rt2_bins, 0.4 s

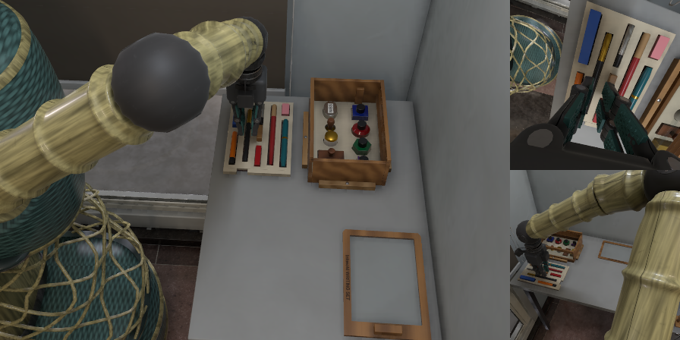R 552 110 66, 0 0 -100, 100 -5 0, 17. Camera 592 -820 1074, -2 62 -78, 100 1 -1

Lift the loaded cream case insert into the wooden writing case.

0 145 136 126 128 128 128 215
